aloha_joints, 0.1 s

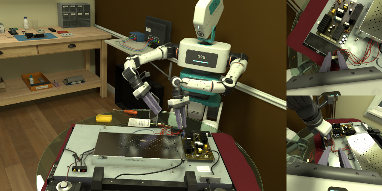R joints 77 37 -69 62 -64 79 -69, 589 -136 197, 1 71 -71, 100 -1 0, 35. L joints 75 -5 -78 64 52 -107 -59, 530 2 101, 19 30 -94, 85 -53 0, 25. Torso joints 296. Base. Camera 1865 216 888, -86 -30 -42, -36 93 6
[1.300, -0.094, -1.353, 1.120, 0.914, -1.863, -1.027, 0.19, 1.346, 0.651, -1.201, 1.086, -1.109, 1.381, -1.205, 0.27, 0.296, 0.000, 0.000, 0.000]

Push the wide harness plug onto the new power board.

[1.306, -0.094, -1.349, 1.123, 0.917, -1.870, -1.028, 0.00, 1.346, 0.651, -1.201, 1.087, -1.109, 1.380, -1.204, 0.27, 0.296, 0.000, 0.000, 0.000]
